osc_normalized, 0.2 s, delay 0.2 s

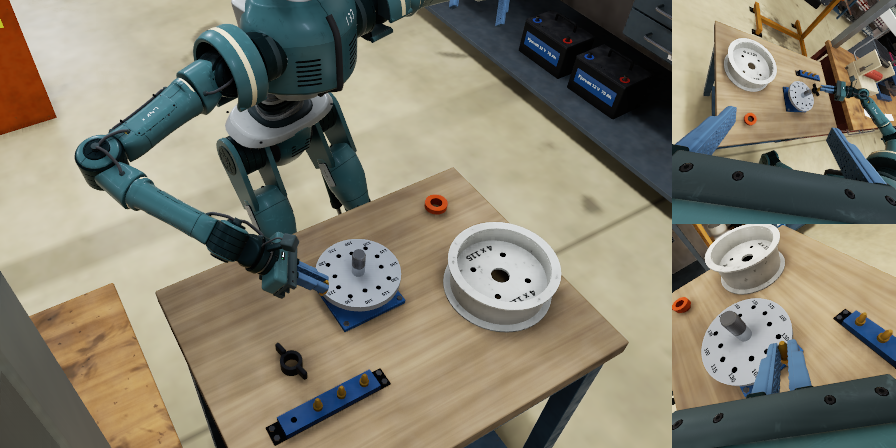R 478 -332 139, 50 60 -63, 76 -65 -1, 10. L 326 237 428, 49 -64 -59, -49 -76 43, 110. Base. Camera 1050 -805 1137, -50 44 -75, 66 75 0

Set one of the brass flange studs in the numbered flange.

[-0.010, 0.075, -0.026, 0.113, -0.047, 0.282, 1.00, 0.000, 0.000, 0.000, 0.000, 0.000, 0.000, -1.00, 0.000, 0.000, 0.000]
